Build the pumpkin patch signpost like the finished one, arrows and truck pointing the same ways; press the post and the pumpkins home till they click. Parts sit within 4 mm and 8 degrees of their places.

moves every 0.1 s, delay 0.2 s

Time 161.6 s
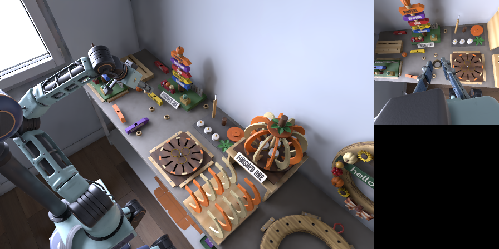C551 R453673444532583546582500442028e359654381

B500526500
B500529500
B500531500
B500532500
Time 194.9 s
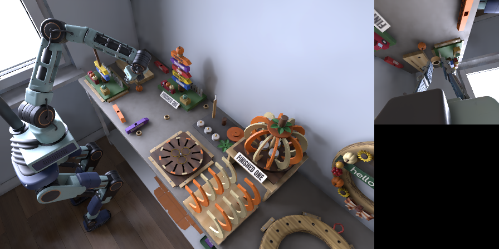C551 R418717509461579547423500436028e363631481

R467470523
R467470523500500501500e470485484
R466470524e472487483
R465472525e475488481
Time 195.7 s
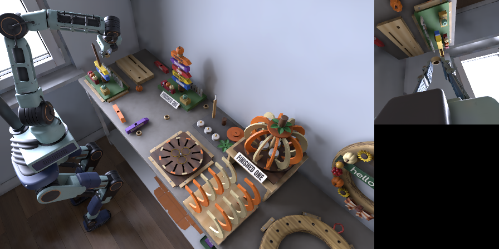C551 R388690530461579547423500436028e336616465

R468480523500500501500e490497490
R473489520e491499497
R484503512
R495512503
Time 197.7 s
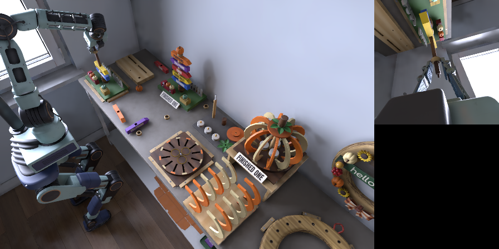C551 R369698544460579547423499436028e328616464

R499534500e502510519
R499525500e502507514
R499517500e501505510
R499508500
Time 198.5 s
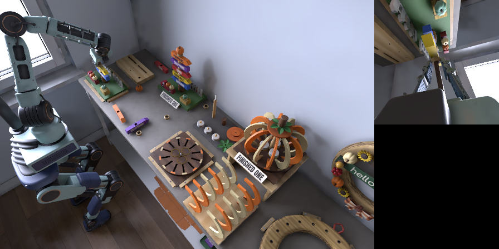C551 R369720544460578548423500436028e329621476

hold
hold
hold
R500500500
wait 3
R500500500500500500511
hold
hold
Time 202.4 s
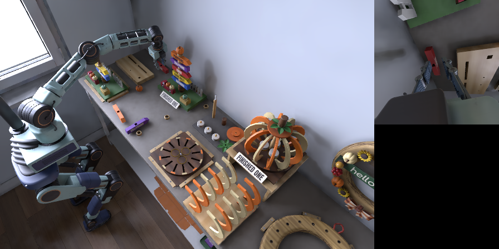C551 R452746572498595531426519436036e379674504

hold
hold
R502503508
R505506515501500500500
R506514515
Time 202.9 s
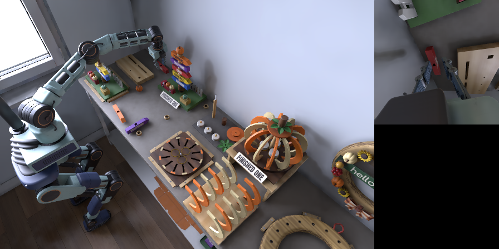C551 R453746573498595532426520436036e379674504

R504518512
R502517507
R501514504
R501508501
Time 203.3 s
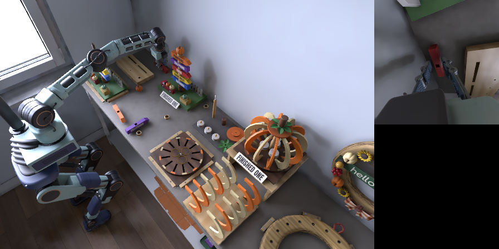C551 R454752579498595532426520436036e387683501

hold
hold
hold
hold
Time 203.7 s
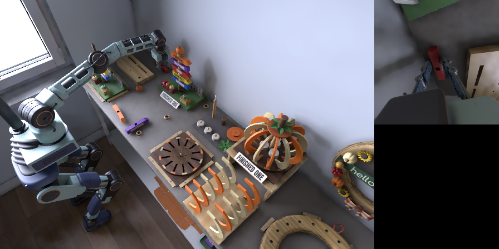C551 R454755579498594533426520436036e388686501

R500499500500500499476
hold
hold
hold
hold
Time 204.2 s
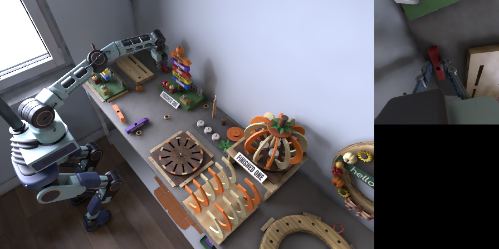C551 R454755579499594533426521436029e386685502

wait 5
R499502501
hold
hold
R499492497
R498481493500498500500
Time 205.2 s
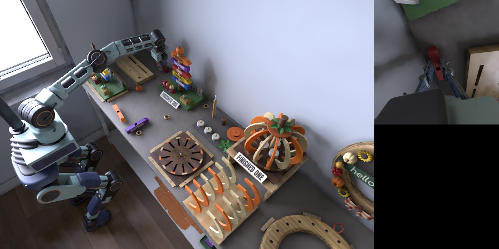C551 R454755579499594533426521437021e386685502

R492472491499493497500
R488472491497487495500e478477507
R484476493496484494500e477482507
R484482494496483494500
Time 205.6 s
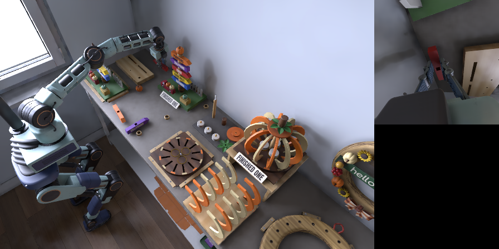C551 R453748577499595533429522433021e382678503

R483485496497483494500
R483485496497483494500
R483484496496482494500
R484484495496482494500
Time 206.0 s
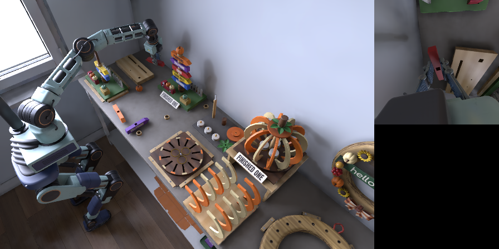C551 R446739574500596528450525417021e373669506

R484485495496483495500
R483484495496483495500
R483484496496482495500
R483485496496483495500
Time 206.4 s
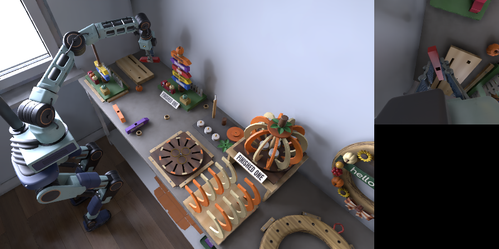C551 R439732572502597523477523406021e365662506

R483484496496482496500
R483484495495482496500
R484485495495483496500e485492500
R483486496496483496500e484492500
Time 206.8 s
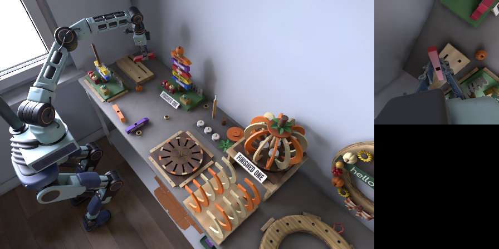C551 R431725570504598518505518402021e357656506

R483485496496482497500
R483485495496482497500
R483486495496483497500
R482486495495483497500
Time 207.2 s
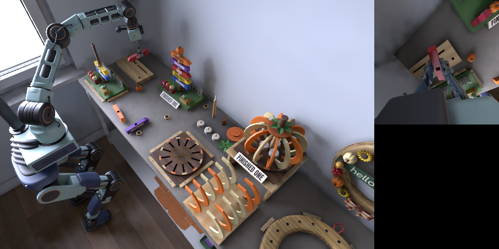C551 R424718568506599513533511406021e351652505

R483486495495482497500
R483486496495482498500
R482486496495483498500
R482487495495483498500e486493497
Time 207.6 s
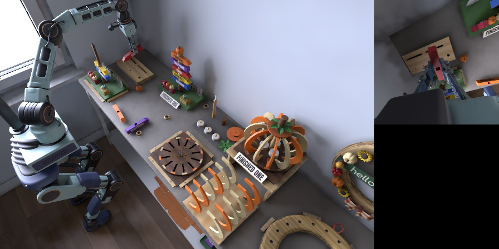C551 R417712566508599508557503418021e345647503

R482487495495482498500e487493497
R483487495495482498500e489493495
R482486495495482499500e490493495
R482486495495483499500
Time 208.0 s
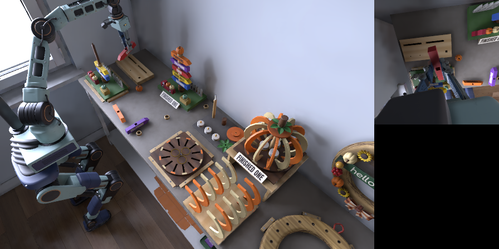C551 R409705564509600503577495437021e339643501

R483487495495483499500
R481487495495482500500
R481487495495482500500
R481487496494482500500
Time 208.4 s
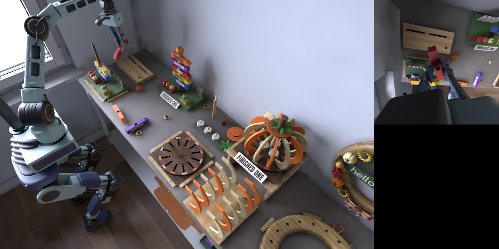C551 R401699562511599499591489460021e334640498

R482488495494482500500
R482487495494482500500
R481487495495483500500
R481488495495483501500
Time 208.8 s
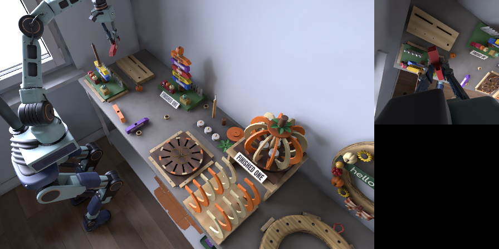C551 R393694560512599493598487488021e331636495

R482488495494483501500e492498496
R482488495494482501500e492498497
R481488495494482501500e493497496
R481487495494483502500
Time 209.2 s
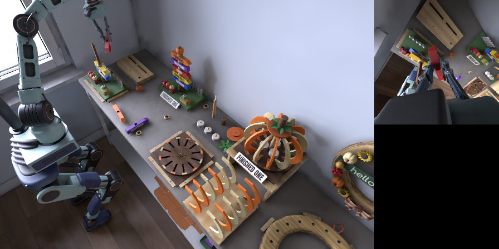C551 R384688558514598489598488516021e327634493

R481488495494483502500
R481489495494483502500
R482489495494484502500
R484489496494485502500
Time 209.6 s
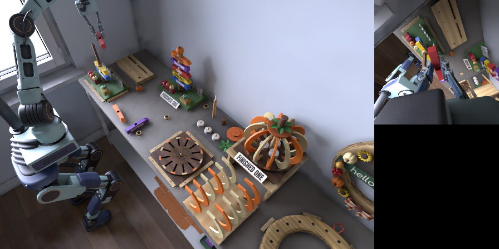C551 R376683556516597484590493543021e324632490

R487492496496488502500
R491495497497492501500
R496497499
hold
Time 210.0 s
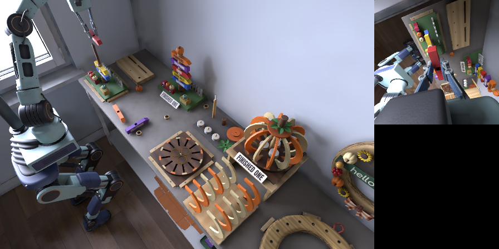C551 R369678554517596480579499562021e323631489

hold
hold
hold
hold
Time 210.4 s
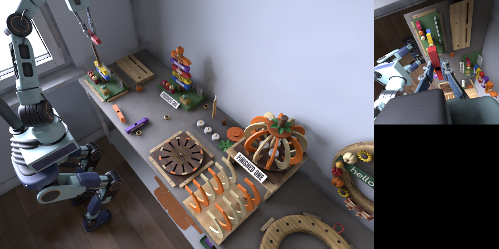C551 R368677553517596479577500564021e323631489

hold
R497502494
R494503488
R494505488
R497508493
R499508497
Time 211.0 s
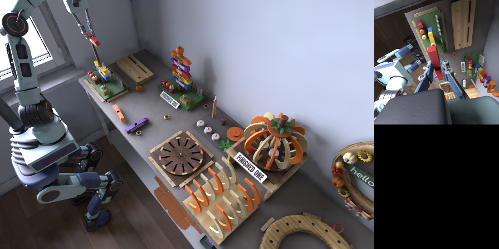C551 R366678550517596479577500564021e321629486

R499505499
R499504500
R500505501
R500505500
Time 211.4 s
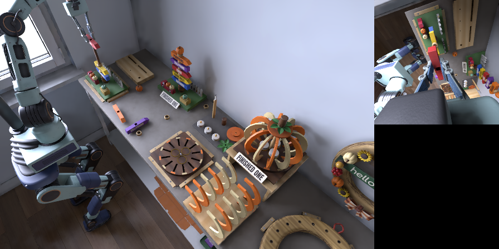C551 R366681549518596479577500564021e319627483

R500505500
hold
hold
hold
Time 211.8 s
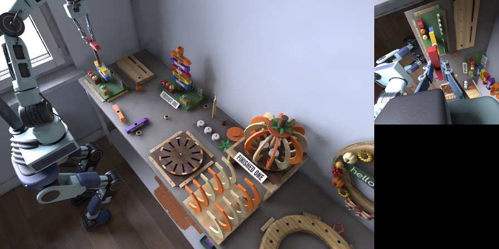C551 R366683549517596479577500564021e319627483

hold
hold
R500499500
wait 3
R500509500e495502502
R500519500
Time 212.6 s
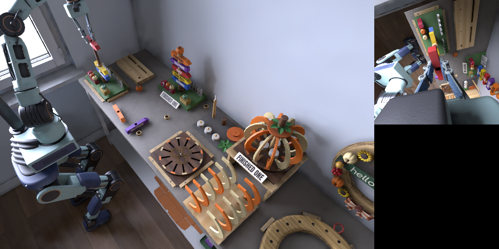C551 R366683549517596479577500564021e319627483

R500529500
R500535500
R500539500
R500541500500501500500e492506505
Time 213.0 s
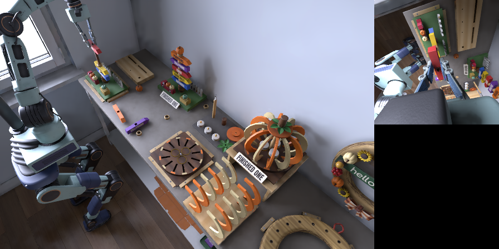C551 R366691549517596479577500564021e317628483

R499535500
R499530501
R500521500
R500515500
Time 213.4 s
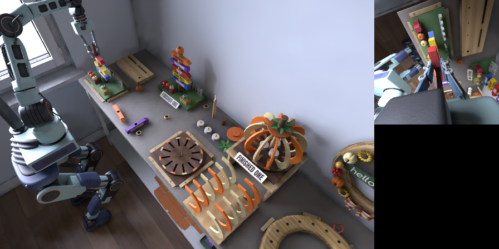C551 R366708549517596478577501563021e314630486

hold
hold
R500500500
hold
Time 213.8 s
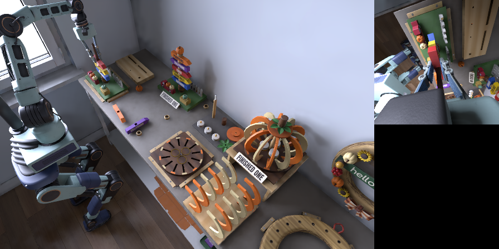C551 R366714549517596478577500563021e314631487

hold
hold
R500500500500500500511
hold
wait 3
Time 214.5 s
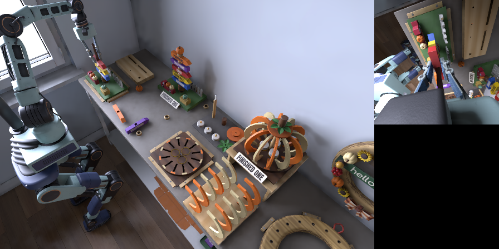C551 R366714548517596479577500564028e314631486

hold
R498492503
R498482503
R505476495500499499500
R515476484500499498500
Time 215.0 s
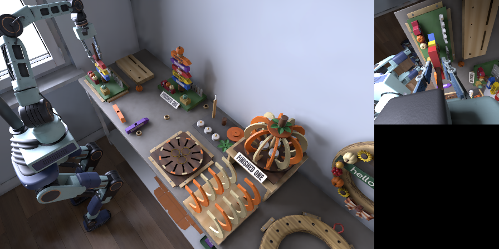C551 R365713549517596479577500563032e314631486

R524483472500499497500
R531492464499499497503e504484478
R533496462499499497500e504486479
R533497462499498496504
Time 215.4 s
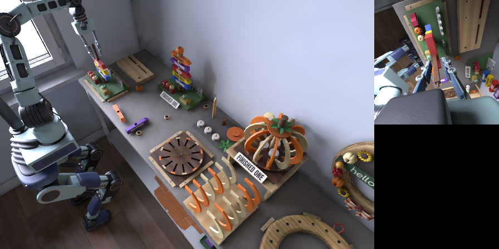C551 R371703543520596479576498564032e316625480

R535497460498498496500
R533498461498499497500
R533501461498499497500e510490480
R533504460498498497504e509492482
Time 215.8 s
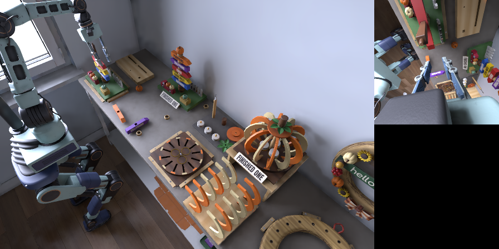C551 R386702525525594478575495566037e319619469

R532509461497497498500e510494486
R531514461496497499500e510496491
R528519462496498501500e510498499
R525523465495497502500
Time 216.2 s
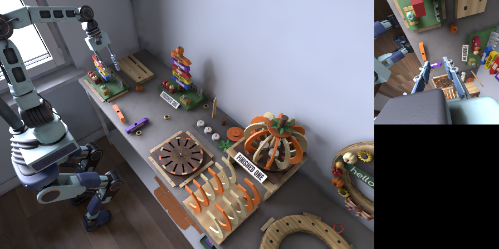C551 R401703508529593476572495569041e324615461

R522529467494497502500
R519534468494497503500
R517535468496496504500
R517534467497496503500
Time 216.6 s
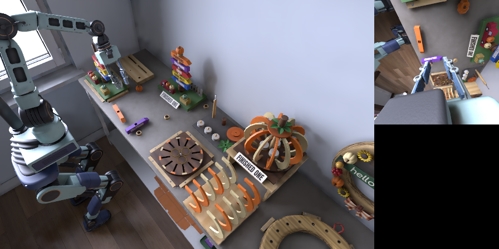C551 R413714492527591470570502572041e329615463

R515532465499496502500
R514531464501496501500e514502502
R513529460503496500500e515500496
R513527459504495500500e517497490
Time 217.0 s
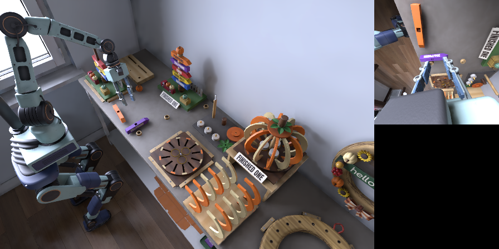C551 R420729477524591467565510575041e335618469

R511522461506495499500e518495484
R509519464506496498500
R507514472505498498500
R505509482504498498500
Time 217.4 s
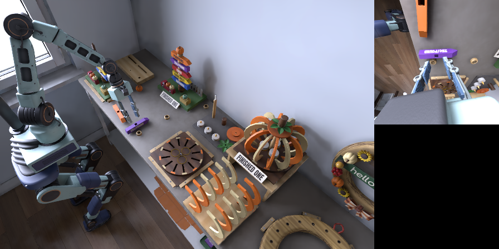C551 R426741459526593474560506580041e343617466

R502504491502499499500
hold
hold
hold
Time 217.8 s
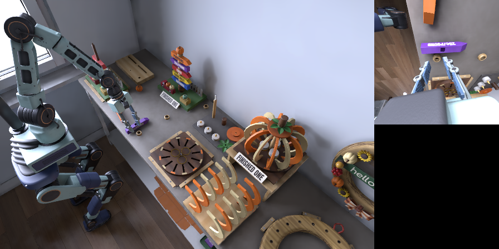C551 R428746450528594481557500582041e348615460

hold
R506505497
R510511494
R510517494
